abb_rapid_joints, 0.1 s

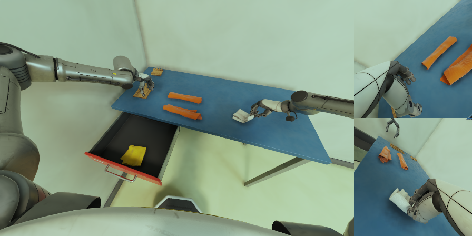R joints 62 80 -83 93 128 -23 -46, 657 -416 194, 12 12 -98, 71 69 17, 0, tips 18 45 133, 25 60 135, 6 62 135, -11 57 132. L joints 83 65 -101 100 63 -33 50, 731 263 261, -2 1 -100, -93 37 2, 59, tips 12 -13 134, 25 -89 136, 6 -89 135, -12 -89 131. Torso joints 794. Base. Head 6 50. Camera 133 7 740, 64 7 -77, 11 -99 0
T_ROB_R: MoveAbsJ [62.2,79.9,-83.1,93.2,128.0,-22.9,-46.4], vmax, fine, tool0;
T_ROB_R: g_MoveTo 0.0;
T_ROB_R: Set_thumb [17.7,45.0,132.8];
T_ROB_R: Set_index [25.1,60.2,135.1];
T_ROB_R: Set_middle [6.4,61.7,135.1];
T_ROB_R: Set_ring [-11.1,56.6,131.8];
T_ROB_L: MoveAbsJ [83.3,64.9,-100.6,100.4,63.2,-33.2,49.9], vmax, fine, tool0;
T_ROB_L: g_MoveTo 59.5;
T_ROB_L: Set_thumb [12.5,-13.1,133.8];
T_ROB_L: Set_index [24.8,-88.7,135.6];
T_ROB_L: Set_middle [6.4,-88.9,135.1];
T_ROB_L: Set_ring [-11.8,-89.3,131.3];
Set_torso [794.1];
Set_base [0.0,0.0,0.0];
Set_head [6.0,50.1];

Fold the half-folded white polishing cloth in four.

T_ROB_R: MoveAbsJ [62.3,79.9,-82.9,93.2,128.0,-23.0,-46.4], vmax, fine, tool0;
T_ROB_R: g_MoveTo 0.5;
T_ROB_R: Set_thumb [18.7,56.9,128.7];
T_ROB_R: Set_index [23.8,51.2,132.0];
T_ROB_R: Set_middle [6.3,57.3,133.3];
T_ROB_R: Set_ring [-11.1,55.6,131.7];
T_ROB_L: g_MoveTo 59.9;
T_ROB_L: Set_thumb [11.9,-12.9,133.7];
T_ROB_L: Set_index [24.7,-88.5,135.6];
T_ROB_L: Set_middle [6.3,-89.1,135.2];
T_ROB_L: Set_ring [-11.7,-89.5,131.4];
Set_base [0.1,0.0,0.0];
Set_head [6.1,50.1];
